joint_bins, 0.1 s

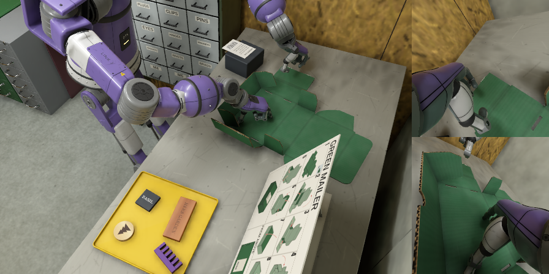R joints 81 18 -98 81 42 -39 42, 506 69 10, 3 3 -100, 74 67 5, 79, tips 15 -20 118, 15 104 124, 6 44 74, -10 40 66. L joints 95 45 -105 81 56 -76 110, 545 315 65, -5 -11 -99, -46 -88 12, 31, tips 16 -15 107, 16 -78 107, 6 -44 74, -10 -40 66. Torso joints 506. Base. Camera 799 -704 914, -35 53 -77, 87 50 -5

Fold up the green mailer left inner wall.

128 128 128 128 128 128 128 170 128 128 128 128 128 128 128 128 128 128 128 128 128 128 128 128 128 128 128 81 128 128 128 128 128 128 128 128 128 128 128 128 128 128 128 128
